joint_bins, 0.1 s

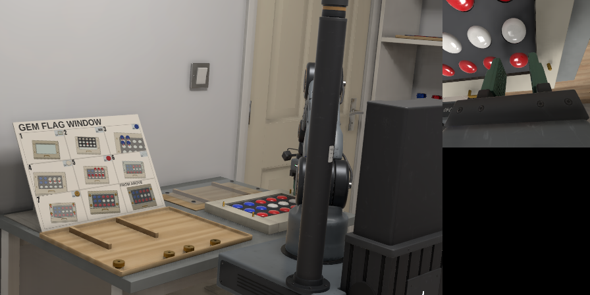R joints 47 41 86 1 53 -49, 420 -379 64, 1 2 -100, 3 -100 -2, 37. Torso joints 471. Base. Camera -876 1196 561, 72 -67 -18, -67 -74 7

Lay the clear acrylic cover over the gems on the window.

128 129 123 140 132 137 99 128 128 128 128
